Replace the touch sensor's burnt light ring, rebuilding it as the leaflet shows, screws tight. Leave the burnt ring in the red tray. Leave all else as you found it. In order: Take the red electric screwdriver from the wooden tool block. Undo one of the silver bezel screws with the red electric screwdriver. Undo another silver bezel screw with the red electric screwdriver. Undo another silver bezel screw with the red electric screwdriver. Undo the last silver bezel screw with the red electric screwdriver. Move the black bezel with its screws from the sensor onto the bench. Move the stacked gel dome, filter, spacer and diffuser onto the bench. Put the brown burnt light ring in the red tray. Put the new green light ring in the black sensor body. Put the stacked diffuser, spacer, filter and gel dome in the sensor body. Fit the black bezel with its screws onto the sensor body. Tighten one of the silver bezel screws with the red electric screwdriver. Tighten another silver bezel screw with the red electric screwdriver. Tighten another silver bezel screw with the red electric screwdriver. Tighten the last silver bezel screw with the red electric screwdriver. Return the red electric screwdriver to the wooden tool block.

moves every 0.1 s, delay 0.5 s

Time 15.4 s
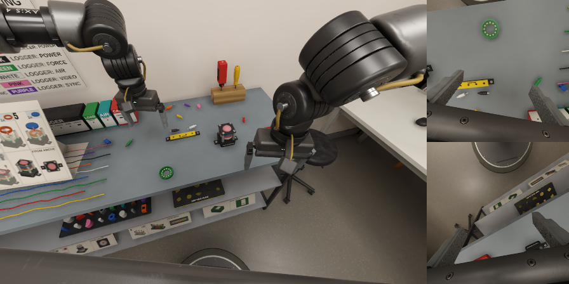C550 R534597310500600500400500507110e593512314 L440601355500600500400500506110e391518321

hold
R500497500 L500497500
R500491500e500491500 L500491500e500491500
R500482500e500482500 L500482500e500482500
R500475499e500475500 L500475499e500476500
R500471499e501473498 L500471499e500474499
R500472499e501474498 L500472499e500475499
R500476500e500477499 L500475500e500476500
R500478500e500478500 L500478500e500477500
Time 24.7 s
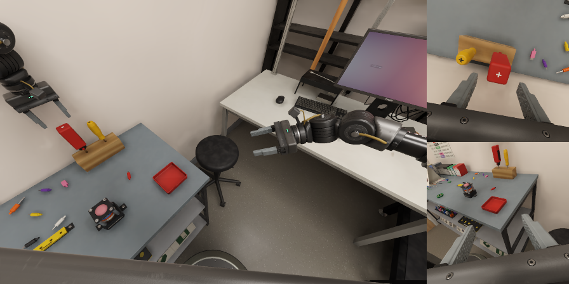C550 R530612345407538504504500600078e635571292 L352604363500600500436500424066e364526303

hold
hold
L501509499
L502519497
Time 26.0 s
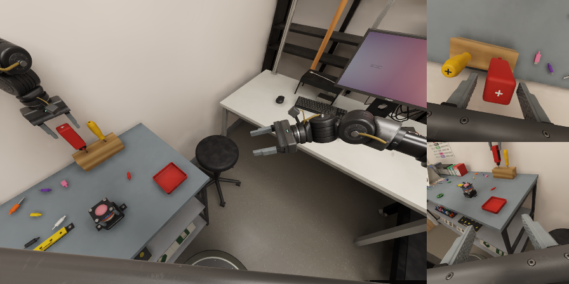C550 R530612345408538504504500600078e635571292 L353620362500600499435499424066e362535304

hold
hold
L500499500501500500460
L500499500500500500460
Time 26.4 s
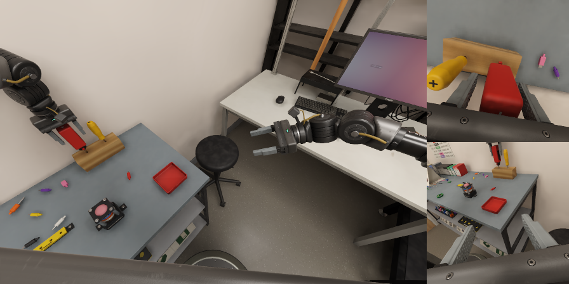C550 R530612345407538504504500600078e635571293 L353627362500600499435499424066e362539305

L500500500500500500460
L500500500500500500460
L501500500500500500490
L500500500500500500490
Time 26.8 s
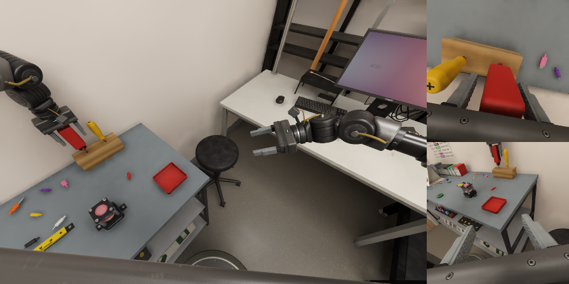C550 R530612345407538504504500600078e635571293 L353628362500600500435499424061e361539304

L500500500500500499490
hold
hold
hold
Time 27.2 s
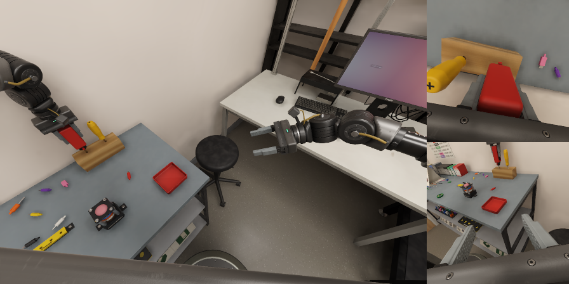C550 R530612345407538504504500600078e635571293 L353628362500600499435499424042e362539305

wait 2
L501489500
L501477500
L501461500
L501450500
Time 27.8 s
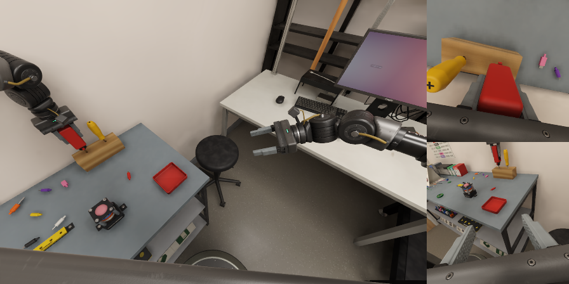C550 R530612345407538504504500600078e635571293 L353628362500600499435499424042e362539305

L501445500500500501500
R501500499 L501449500
L500460500
L500472500
L500485499
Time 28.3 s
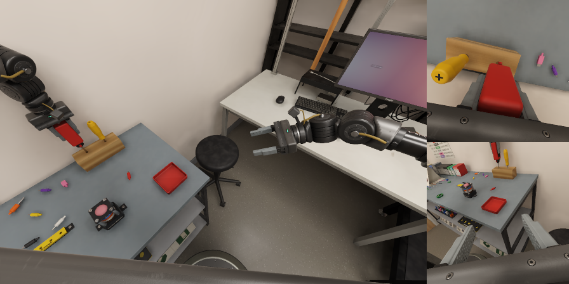C550 R530612344408538503504500600078e635571292 L353618362501600500435500424042e362533303

hold
L500498499
hold
hold
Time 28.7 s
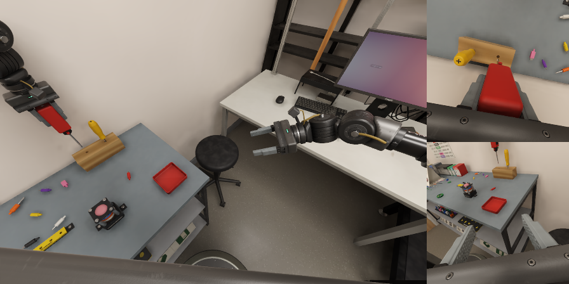C550 R530612345407538504504500600078e635571292 L353600362500600500435500424042e365525303

L511499499500508500500
L522499497500517500500
L536498495500527500500e497491492
L544497494500534499500e499490493
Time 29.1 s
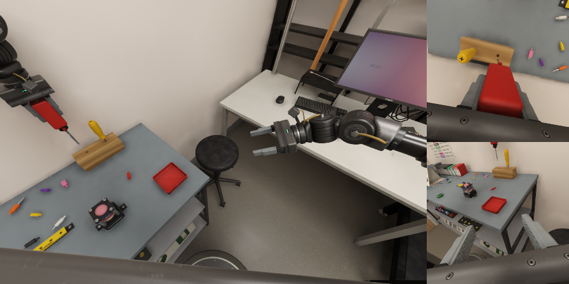C550 R530612344407538504504500600078e635571292 L353598362500600500435500424042e365524303

L550498493500538499500e502490497
L550498493500540499500e504492500
L550498493500540500500e507491503
L551498493500540499500e509491505
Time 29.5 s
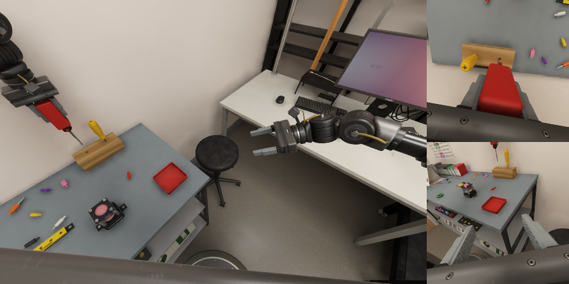C550 R530612344408538504504500600078e635571292 L360598361500600500421499438042e365522301

L551499493499540499500e512491508
L551499493499540499500e515490510
L551499493500540500500e518490512
L551499493500540500500e519490512
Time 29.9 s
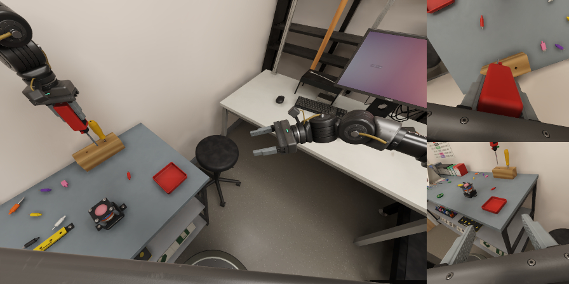C550 R530612344407538504504500600078e635571292 L379598359500600500401500487042e366519301

L550498493500540499500e521490513
L551498493499540499500e524489514
L550499493499540499500e526490515
L551499493500540500500e529491516
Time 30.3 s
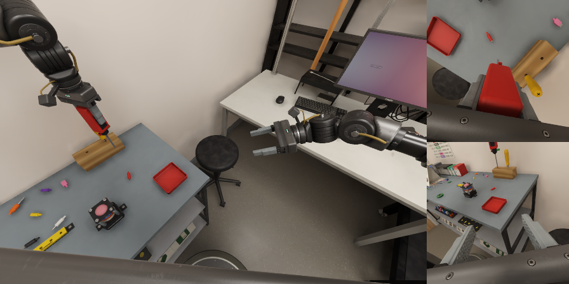C550 R530612344408538504504500600078e635571292 L399598357500600500408500540042e371515304

L550499494500540500500e530491515
L550498494500540500500e533491515
L551498493500540499500e535491514
L551498493500539499500e536491513
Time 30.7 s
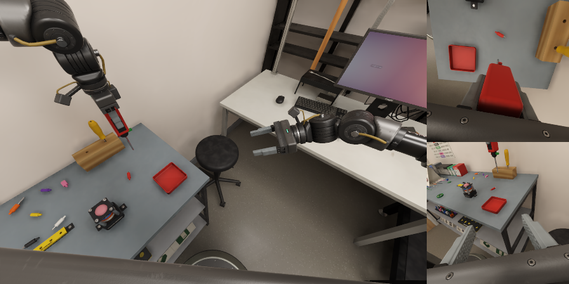C550 R530612344408538504504500600078e635571293 L419598354500600499443501582042e380511310

L550499493500539499500e538492512
L549499493500539499500e539493511
L550499493500540500500e541493510
L550498493500540500500e543493508
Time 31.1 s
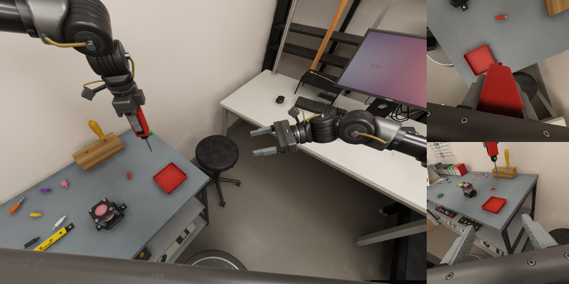C550 R530612344407538504504500600078e635571292 L438598352500600499494501600042e393508316

L550498493500540500500e544494506
L551498494500540499500e544495504
L550499494499540499500e545495502
L550499493499540499500e546496500
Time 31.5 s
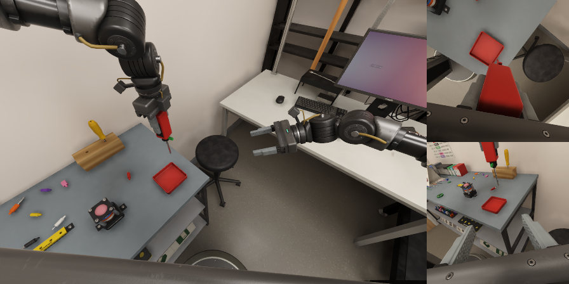C550 R530612344408538504504500600078e635571292 L458598350500600499546501589042e408505321

L547499493500538499500e544496498
L545498494501535499500
L536499495501529499500
L525499496500521500500
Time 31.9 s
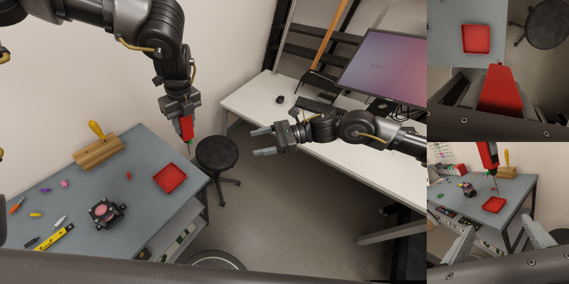C550 R530612344407538504504500600078e635571292 L478598347500600499586501552042e426503323

L513499498500511500500
hold
hold
hold
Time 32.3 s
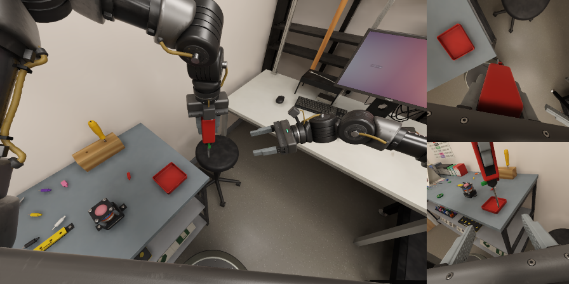C550 R530612344407538504504500600078e635571292 L495598345500600499600500506042e442502322

hold
B500500502
B500500509
B500500520
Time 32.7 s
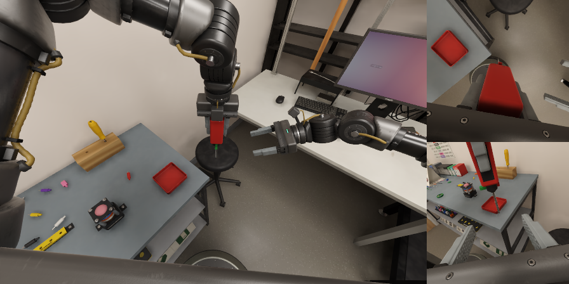C550 R530612344407538504504500600078e635571292 L499598345500600499600500497042e446502321

R498500500500499500500 L498499500 B500500532
B500500542
L497499500 B500500551
R498499500 B500500560
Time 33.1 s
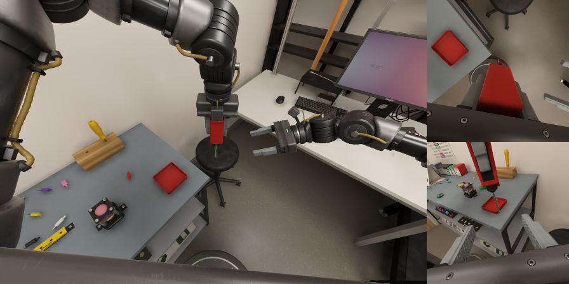C550 R530612345407538504504500600078e634571293 L499598345500600499600500497042e445502321

L499498499 B500500567
B500500571
B500500577
L498499500 B500500581
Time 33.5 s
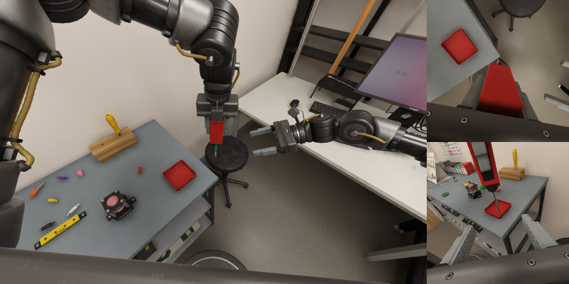C550 R530612344407538503503500600078e634571293 L499598345500600499600500497042e445502321

R498500500 L498499500 B500500581
B500500582
B500500580
B500500576
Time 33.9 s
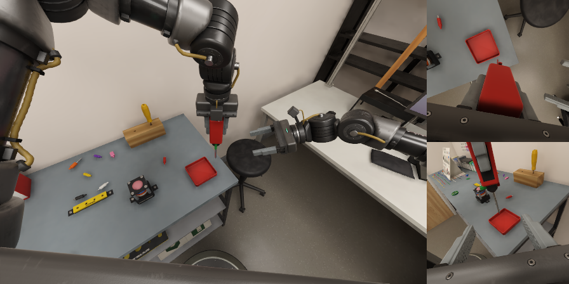C550 R530612345407538503503500600078e634571293 L498598345500600499600500497042e445502321

B500500573
B500500568
B500500561
B500500553
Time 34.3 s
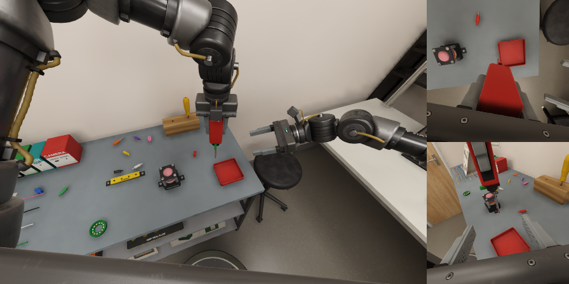C550 R530612345407538503503500600078e634571293 L498598345500600499600500497042e445502321

R501499498 B500500544
R502499498 L502498499 B500500534
B500500523
L502499499 B500500513
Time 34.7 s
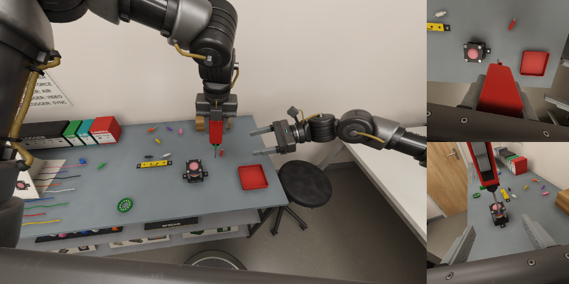C550 R530612345407538503503500600078e634571293 L498598345500600499600500497042e445502321

R502500500 L502499499
hold
hold
R500500499
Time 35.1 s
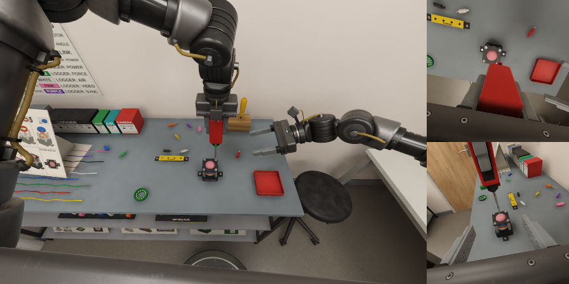C550 R530612344407538503503500600078e635571293 L499598345500600499600500497042e446502321

hold
hold
hold
L492500495
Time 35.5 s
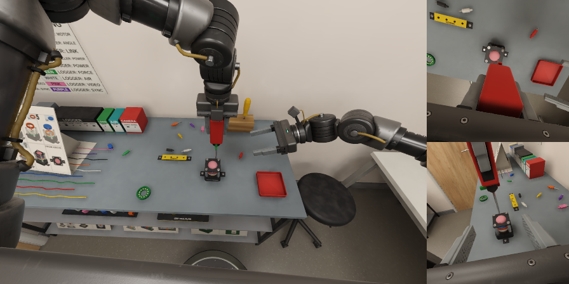C550 R530612345407538503503500600078e634571293 L499598345500600499600500497042e445502321

L483502490500499500500
L476510487
L476518487
L483522491
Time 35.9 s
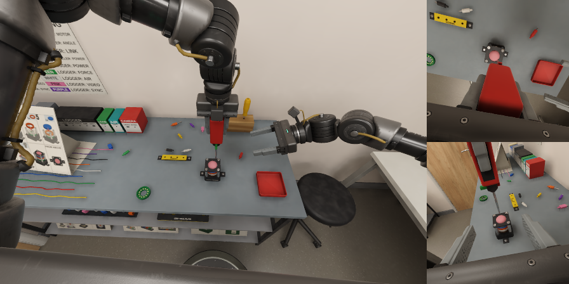C550 R530612344407538503503500600078e635571293 L499598345500600499600500497042e446502321

L492519496
L499510499
hold
L500499499
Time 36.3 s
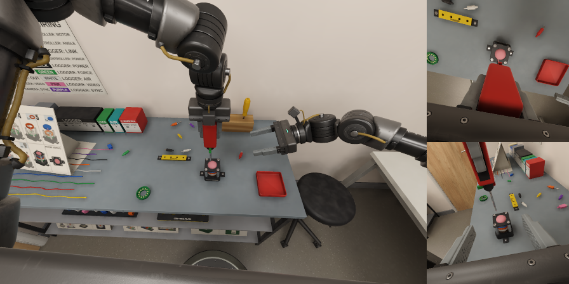C550 R530612345407538503503500600078e635571293 L491602341500600499600500498042e438503323

hold
hold
hold
L501500497
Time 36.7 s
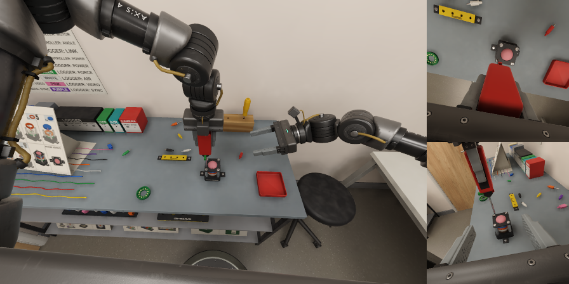C550 R530612344407538503503500600078e634571292 L489607340500600499600500498042e437506325

L501500495
L500501495
L499502498
L499507499
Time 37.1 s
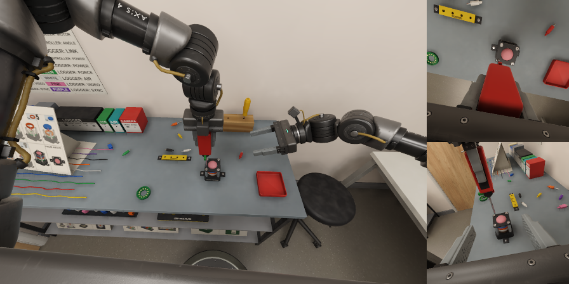C550 R530612344407538503503500600078e635571293 L489607340500600499600500498042e437506325

L500511500
L500510500
hold
hold
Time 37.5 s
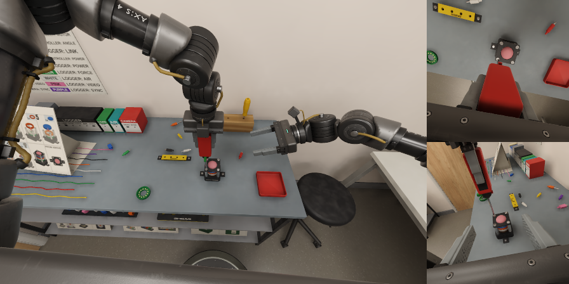C550 R530612345407538503503500600078e635571293 L489608338500600499600500498042e437506325

hold
hold
L499510500
hold
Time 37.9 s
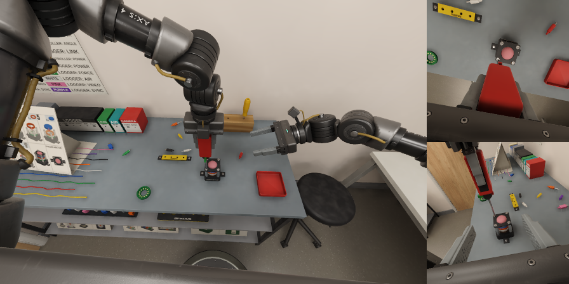C549 R530612345407538503503500600078e634571294 L489609339499600500600501498042e437507327

L500510500
L500509501
hold
hold
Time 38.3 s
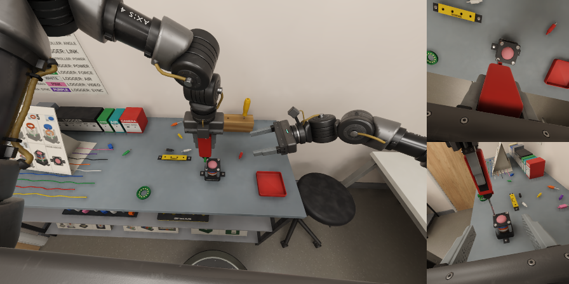C549 R530612345407538503503500600078e635571294 L489609339499600500600501498042e437507326

hold
hold
L499509500
hold
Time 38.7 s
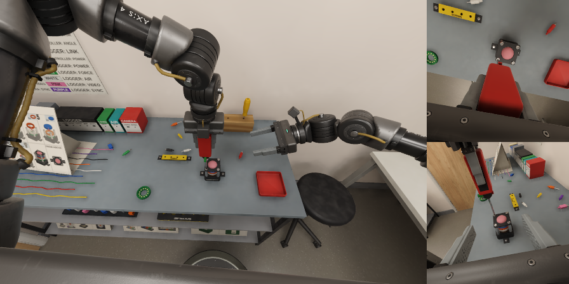C549 R530612345407538503503500600078e635571293 L489608339499600500600501498042e438507326

hold
hold
hold
hold
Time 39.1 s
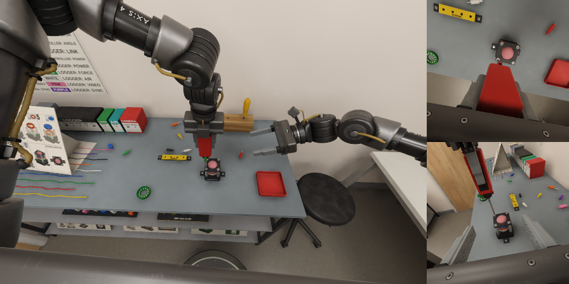C549 R530612345407538503503500600078e635571294 L489608339499600500600501498042e437507326

L500509501
hold
hold
hold
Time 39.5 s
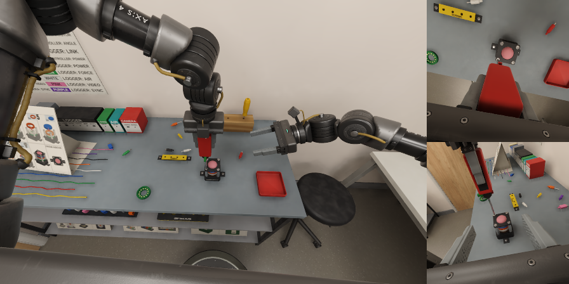C549 R530612345407538503503500600078e635571294 L489608339499600500600501498042e437506326

hold
hold
hold
hold
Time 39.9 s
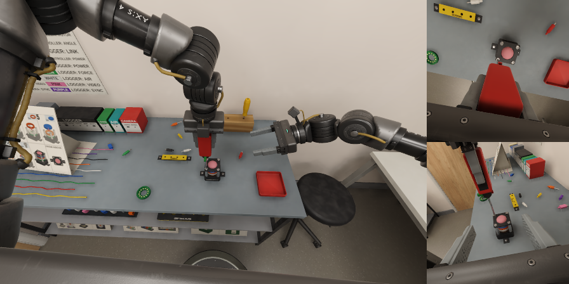C549 R530612345407538503503500600078e635571293 L489608339499600500600501498042e437506326

hold
hold
hold
L499505501
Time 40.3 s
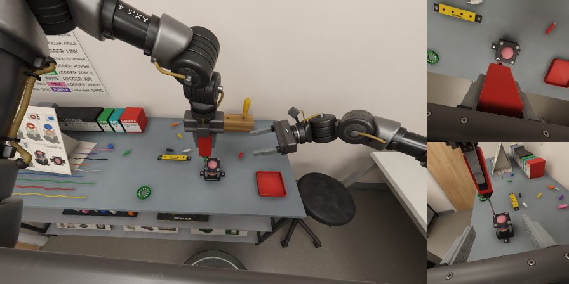C549 R530612345407538503503500600078e635571294 L489608339499600500600501498042e437506326

L499500500
L499493501e498493496
L500486502
L500483511
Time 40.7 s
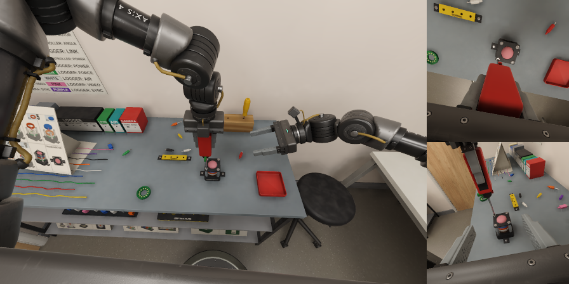C549 R530612345407538503503500600078e635571294 L489608339499600500600501498042e437506326

L501485521
L501495529
L501505529
L500513520
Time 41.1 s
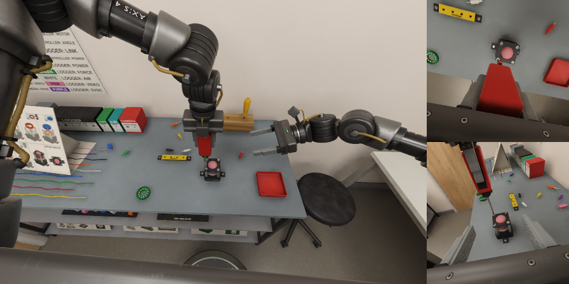C550 R530612344407538503503500600078e635571292 L489605339500600499600500498042e437504323

L500514508
L500509500
hold
hold
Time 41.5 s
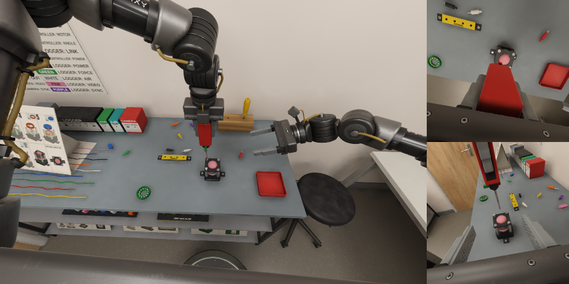C550 R530612345407538503503500600078e635571293 L490603349500600499600500498042e438505324

L500500500
hold
hold
L499501499
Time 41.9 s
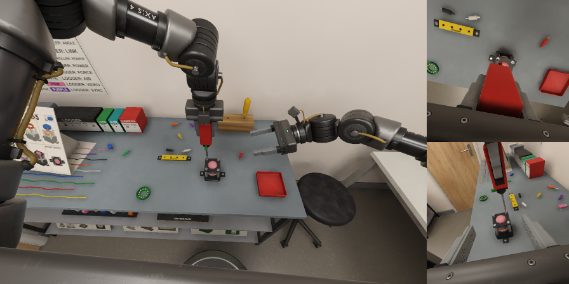C550 R530612344407538503503500600078e635571293 L490607351500600499600500498042e439508326

L499503499
L499508499
L500511499
L499510499
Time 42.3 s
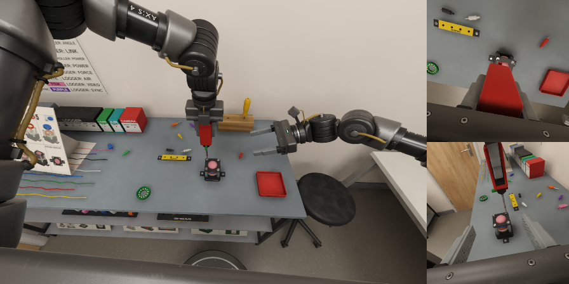C550 R530612344407538503503500600078e635571292 L490607351500600499600500498042e439508326

hold
hold
hold
hold
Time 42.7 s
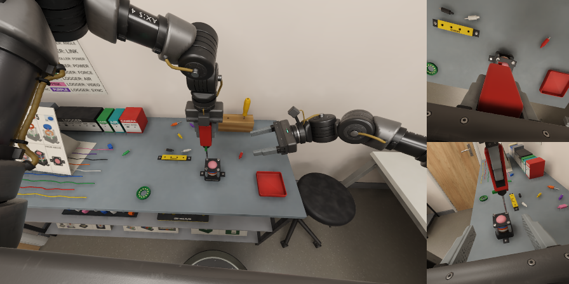C550 R530612345407538503503500600078e635571293 L490609351500600499600500498042e439509327

hold
hold
L499510500
hold
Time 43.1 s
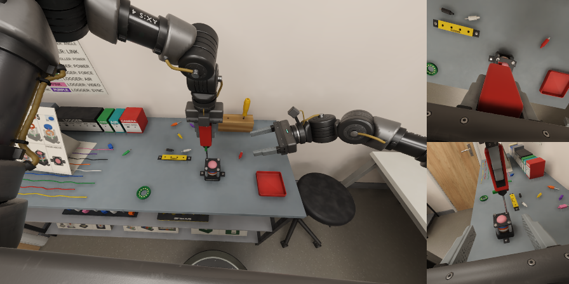C549 R530612345407538503503500600078e634571293 L489609351500600500600500498042e439509327

hold
L499510501
hold
L499510500
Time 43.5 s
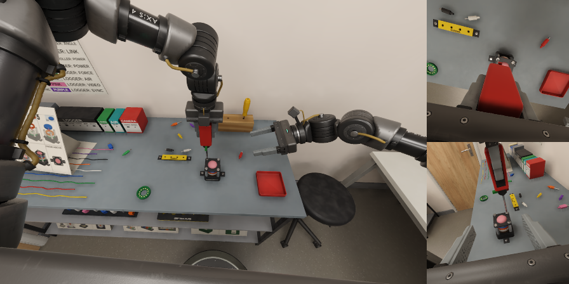C549 R530612345407538503503500600078e634571294 L489608351500600500600500498042e439509327

L499510500
hold
hold
L499510500
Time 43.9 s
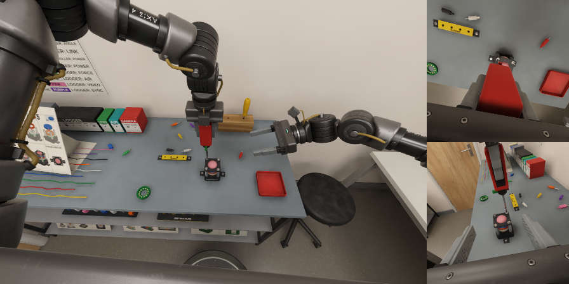C549 R530612345407538503503500600078e635571294 L489608351500600500600500498042e439509327

hold
hold
L499510500
hold
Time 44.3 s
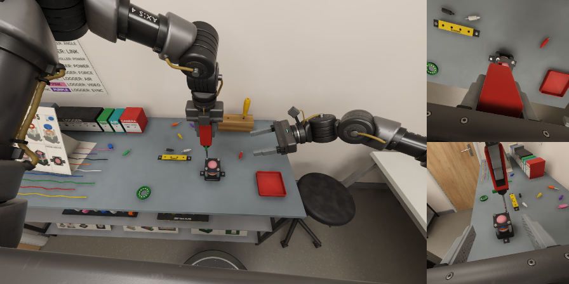C549 R530612345407538503503500600078e635571294 L490608351500600500600500498042e439509327

L499510500
hold
hold
hold
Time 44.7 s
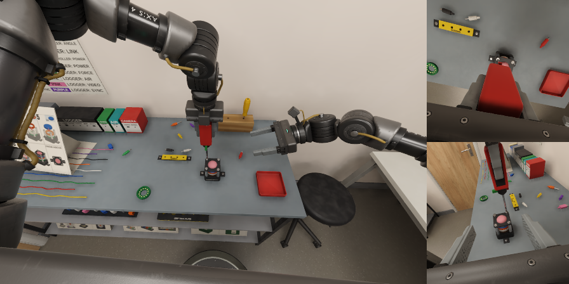C549 R530612345407538503503500600078e635571294 L490608351500600500600500498042e439509327

hold
hold
hold
hold
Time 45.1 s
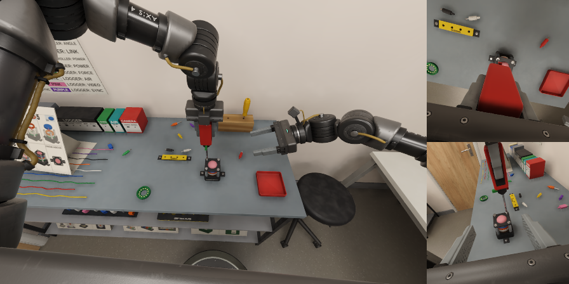C549 R530612345407538503503500600078e635571294 L490608351500600500600500498042e439509327

hold
L499505501
L499500500
L499493500e499493496
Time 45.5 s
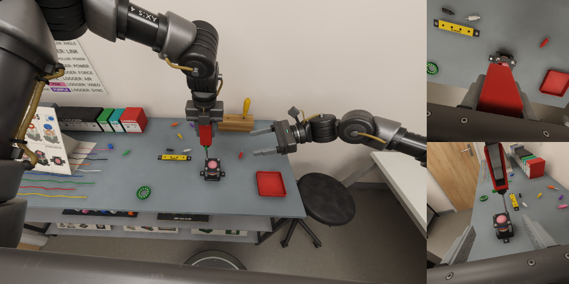C549 R530612345407538503503500600078e635571293 L490608351500600500600500498042e439509327

L501486500e501489494
L512482499e510489493
L524485498e520494495
L531495498e527501497
